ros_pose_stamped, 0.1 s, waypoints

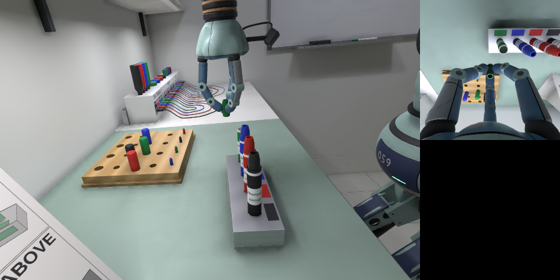R 465 76 157, 0 -1 -100, 50 86 -1, 11, tips 0 -13 147, 11 7 147, -12 7 147. Base. Camera 475 514 277, 6 -91 -41, -100 -3 -9
pose: {position: {x: 0.4654, y: 0.0764, z: 0.1569}, orientation: {x: -0.260, y: -0.966, z: 0.004, w: 0.001}}
gripper: {position: 0.0106}
thumb: {thumb_x: 0.0000, thumb_y: -0.0126, thumb_z: 0.1468}
index: {index_x: 0.0113, index_y: 0.0072, index_z: 0.1467}
middle: {middle_x: -0.0118, middle_y: 0.0070, middle_z: 0.1469}
base: {forward: 0.0000, left: 0.0000, turn_left: 0.000}

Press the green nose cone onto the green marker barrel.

pose: {position: {x: 0.4380, y: 0.1047, z: 0.1676}, orientation: {x: -0.261, y: -0.965, z: 0.001, w: 0.000}}
gripper: {position: 0.0000}
thumb: {thumb_x: 0.0000, thumb_y: -0.0030, thumb_z: 0.1423}
index: {index_x: 0.0005, index_y: 0.0002, index_z: 0.1408}
middle: {middle_x: 0.0008, middle_y: -0.0002, middle_z: 0.1401}
base: {forward: 0.0004, left: 0.0000, turn_left: 0.000}
